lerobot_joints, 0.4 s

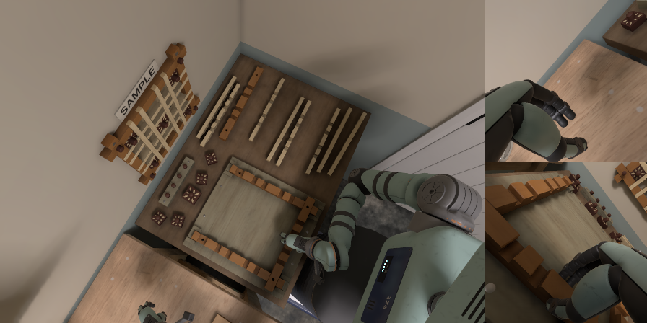R joints 26 17 -71 127 43 -141 129, 274 -10 38, 1 -2 -100, 100 1 1, 23, tips 12 22 104, 18 57 105, 3 58 105. L joints 34 60 -28 94 69 -74 51, 545 359 110, 0 0 -100, -100 0 0, 25, tips 12 -20 104, 18 -58 105, 4 -58 105. Torso joints 313. Base. Camera 410 89 1091, 13 -25 -96, -88 -48 0
{"right_j1.pos": 25.8, "right_j2.pos": 17.2, "right_j3.pos": -70.9, "right_j4.pos": 127.1, "right_j5.pos": 42.8, "right_j6.pos": -141.2, "right_j7.pos": 128.8, "right_grip.pos": 29, "right_thumb_x.pos": 12.3, "right_thumb_y.pos": 21.8, "right_thumb_z.pos": 104.1, "right_index_x.pos": 17.7, "right_index_y.pos": 57.2, "right_index_z.pos": 105.2, "right_middle_x.pos": 3.1, "right_middle_y.pos": 57.6, "right_middle_z.pos": 104.7, "left_j1.pos": 33.7, "left_j2.pos": 60.1, "left_j3.pos": -27.8, "left_j4.pos": 94.4, "left_j5.pos": 69.0, "left_j6.pos": -73.9, "left_j7.pos": 51.5, "left_grip.pos": 31, "left_thumb_x.pos": 12.4, "left_thumb_y.pos": -20.5, "left_thumb_z.pos": 104.4, "left_index_x.pos": 18.0, "left_index_y.pos": -58.0, "left_index_z.pos": 105.0, "left_middle_x.pos": 3.5, "left_middle_y.pos": -58.0, "left_middle_z.pos": 104.9, "t1.pos": 312.5, "forward.pos": 0.0, "left.pos": 0.0, "turn_left.pos": 0.0}

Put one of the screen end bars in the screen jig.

{"right_j1.pos": 25.7, "right_j2.pos": 17.1, "right_j3.pos": -71.0, "right_j4.pos": 127.0, "right_j5.pos": 42.7, "right_j6.pos": -141.2, "right_j7.pos": 128.7, "right_grip.pos": 31, "right_thumb_x.pos": 12.3, "right_thumb_y.pos": 20.8, "right_thumb_z.pos": 104.1, "right_index_x.pos": 17.8, "right_index_y.pos": 58.2, "right_index_z.pos": 105.2, "right_middle_x.pos": 3.1, "right_middle_y.pos": 58.7, "right_middle_z.pos": 104.7, "left_j1.pos": 33.7, "left_j2.pos": 60.1, "left_j3.pos": -27.8, "left_j4.pos": 94.5, "left_j5.pos": 69.0, "left_j6.pos": -73.9, "left_j7.pos": 51.5, "left_grip.pos": 31, "left_thumb_x.pos": 12.2, "left_thumb_y.pos": -20.1, "left_thumb_z.pos": 103.9, "left_index_x.pos": 17.4, "left_index_y.pos": -57.6, "left_index_z.pos": 105.0, "left_middle_x.pos": 3.6, "left_middle_y.pos": -58.2, "left_middle_z.pos": 105.0, "t1.pos": 312.5, "forward.pos": 0.0, "left.pos": 0.0, "turn_left.pos": 0.0}
